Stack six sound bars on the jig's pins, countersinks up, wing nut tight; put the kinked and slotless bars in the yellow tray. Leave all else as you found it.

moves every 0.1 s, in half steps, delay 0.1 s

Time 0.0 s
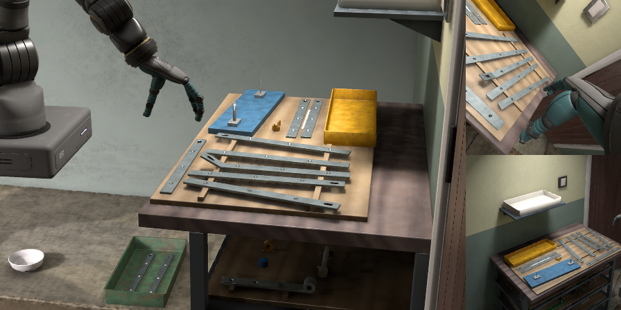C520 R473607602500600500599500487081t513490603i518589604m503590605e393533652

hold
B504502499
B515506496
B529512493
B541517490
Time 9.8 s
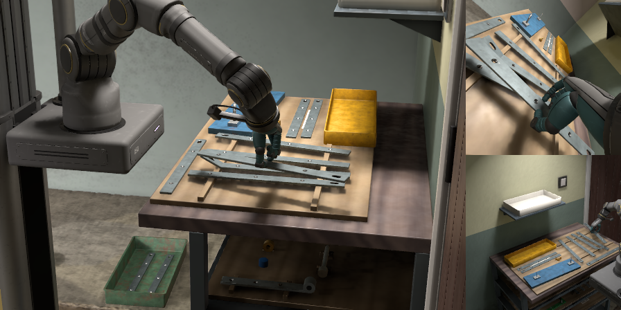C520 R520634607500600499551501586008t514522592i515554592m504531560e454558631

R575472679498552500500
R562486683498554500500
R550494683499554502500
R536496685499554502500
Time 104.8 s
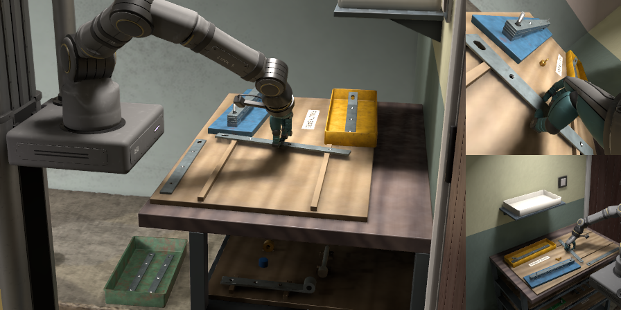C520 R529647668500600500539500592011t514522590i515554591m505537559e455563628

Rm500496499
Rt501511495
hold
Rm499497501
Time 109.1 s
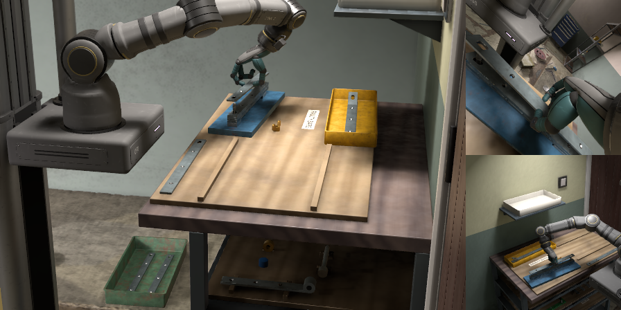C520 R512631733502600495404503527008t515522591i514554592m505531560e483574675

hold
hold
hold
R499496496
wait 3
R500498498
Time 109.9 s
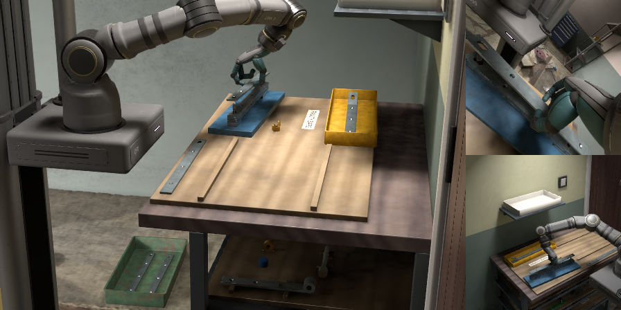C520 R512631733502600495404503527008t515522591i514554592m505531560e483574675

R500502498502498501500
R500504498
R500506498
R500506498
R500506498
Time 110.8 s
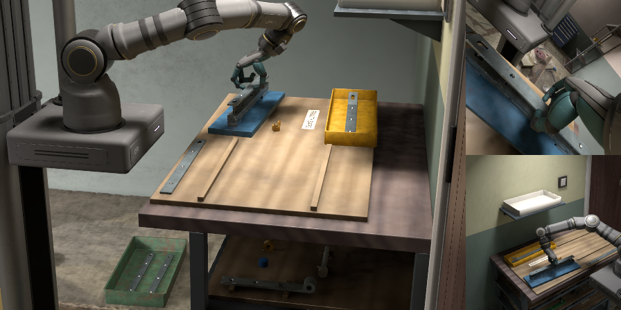C520 R512634733502600497404502526008t515522591i514554592m505531560e484575675

R500518498504500499500
R500512498
R500504498502500500500
hold
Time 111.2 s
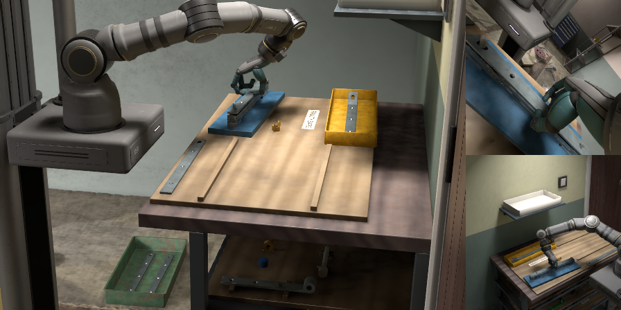C520 R512637733502600499403502526008t515522591i514554592m505531560e484576674

hold
R500498498
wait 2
R500498498t500506497i501494497
Rt499500500i500499500
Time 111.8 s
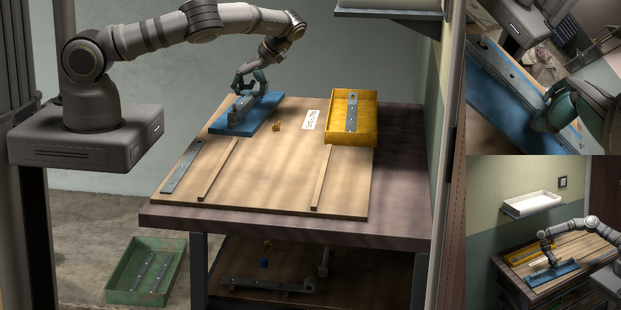C520 R512638733502600499403502526008t515522591i514554592m505531560e484577674

Rt500499500i500501500
Rt500498500i500502500
Rt500497500i500503500
Rt500496500i500503500
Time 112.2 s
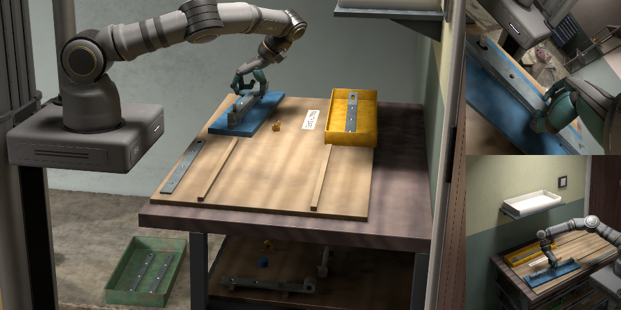C520 R512638733502600499403502526010t514521591i514556592m505531560e484577674

Rt499496500i499506500m500502501
Rt499498499i499504499m500504502
hold
Rm500504502
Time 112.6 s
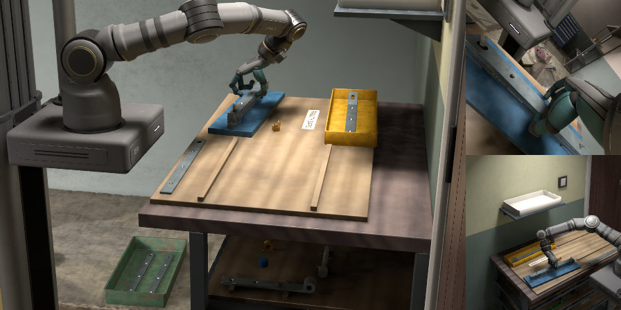C520 R512638733502600499403502526018t514517591i514561592m505533561e484577674

hold
R500498498
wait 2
R496492493
R491484481
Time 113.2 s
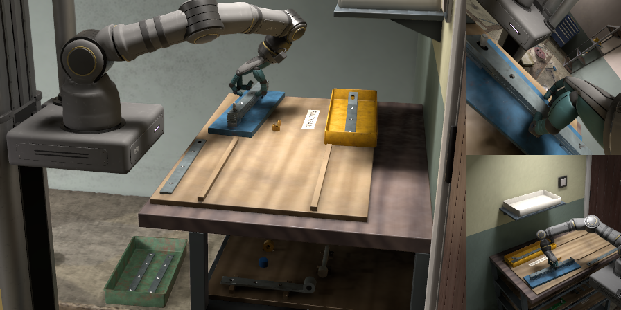C520 R512638733502600499403502526019t513517590i514561591m505536562e484577674

R481464453e488470447
R471444421500498500500
R455434381
R442434351500496502500
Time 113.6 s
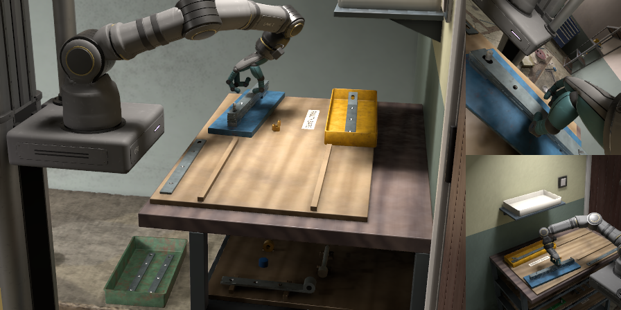C520 R510633727502600499403502526019t513517590i514561591m505536562e482572667

R433450331501496504500
R429470322501496504500e402444371
R428492318499496504500e394458381
R426508316499496504500e389470395
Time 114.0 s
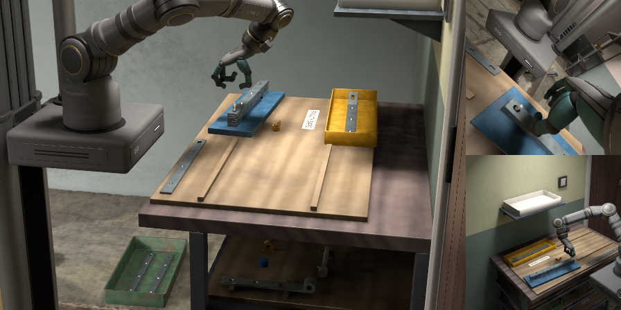C520 R500624702502600500403502524019t513517590i514561591m505536562e470561647

R426530316499496504500e388482407
R426548318499496504500e392496419
R428568318499494504500
R429578324
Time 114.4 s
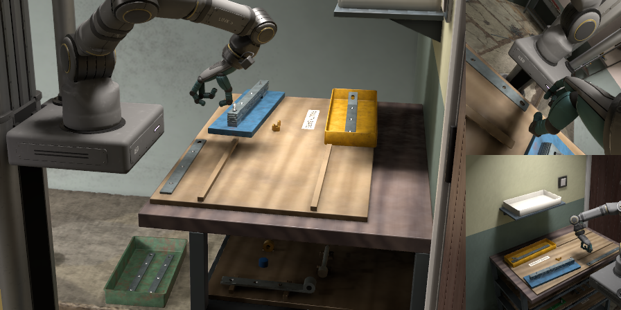C520 R488628673501600500402501522019t513517590i514561591m505536562e452557630

R436578343
R446568369500496502500
R464548408
R478530443
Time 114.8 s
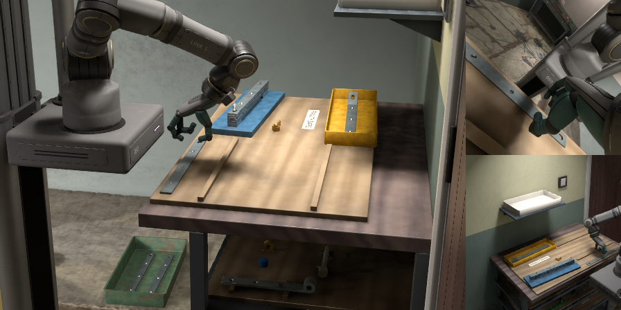C520 R478640647499600501402499520019t513517590i514561591m505536562e438560622

hold
R495506489
R499502496
hold
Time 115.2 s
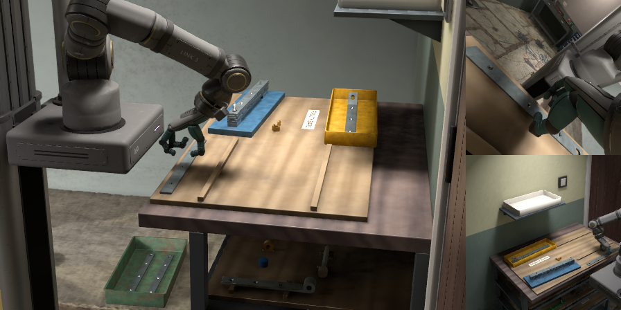C520 R475644640499600501402499519019t513517590i514561591m505536562e435561620

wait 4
R502502501
hold
hold
hold
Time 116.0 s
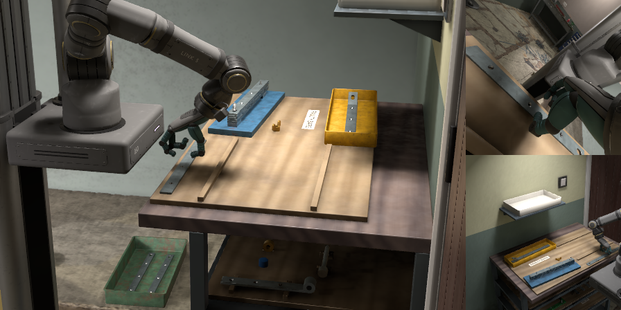C520 R475644640499600501402499519019t513517590i514561591m505536562e435561620

R502504500
R504510499499500502500
R506520499
R506528499
R504526499
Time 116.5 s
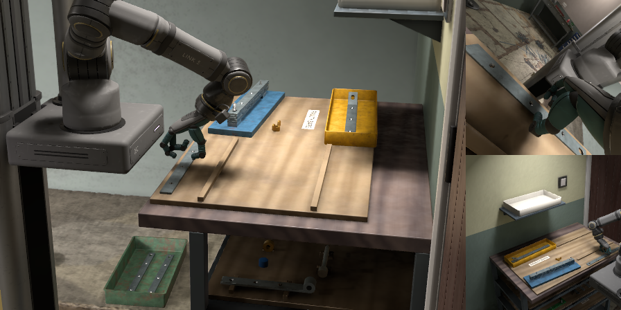C520 R475646640498600500402498519019t513517590i514561591m505536562e437562620

R502520500
R502512500
hold
hold
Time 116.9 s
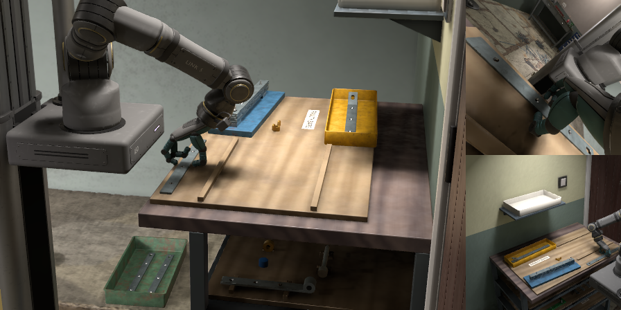C520 R476650640498600500402498519019t513517590i514561591m505536562e439564619

hold
R496500499t500503500i500497500
R494500499t501505500i501495500
R494500499
Ri501495500
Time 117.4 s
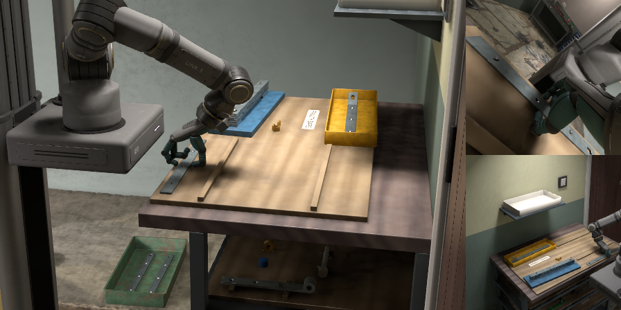C520 R476650640498600500402498519016t514519590i514559591m505536562e438564619

Rt500502500i500495500
Rt499497500i500495500
Rt500501499i500497499m500500499
Rt500507498i501494497m500500497
Rt501512496i502491495
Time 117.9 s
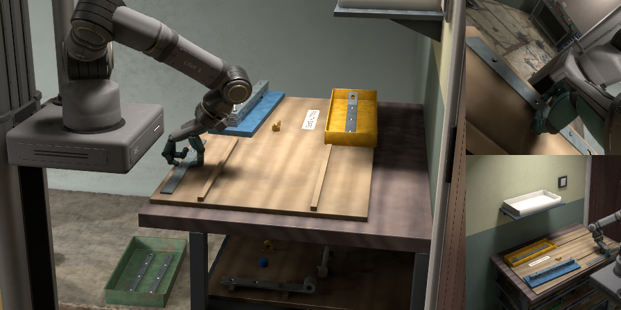C520 R475650640498600500402498519012t514520590i515554592m505536562e438564619

Rm500500497
Rt501512496i502488495m500500497
hold
Ri502488494m500496499
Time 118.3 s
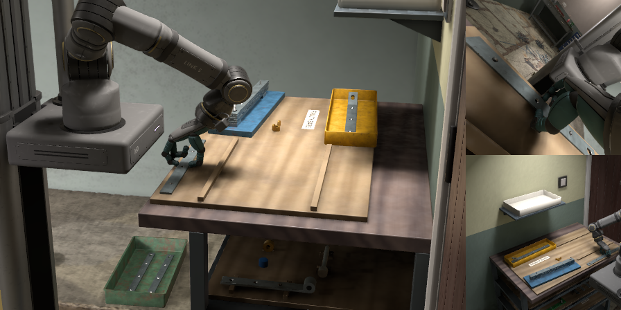C520 R475650640498600500402498519011t514522591i515555592m505536558e438564619

hold
hold
Rm500498502
R500502500502500500500m500498502
Rm500498502
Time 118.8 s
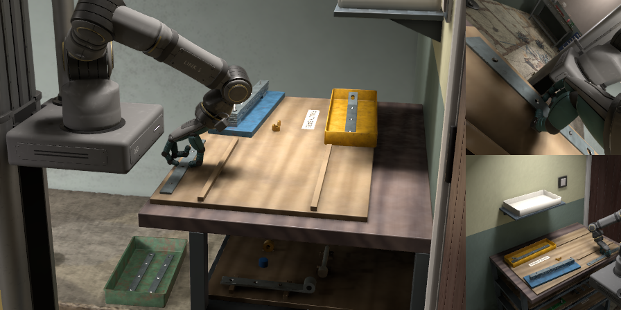C520 R475650640498600500402498519009t514522591i515555592m505532558e438564619

hold
R502502500500500500500
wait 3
R500496500
R500490500
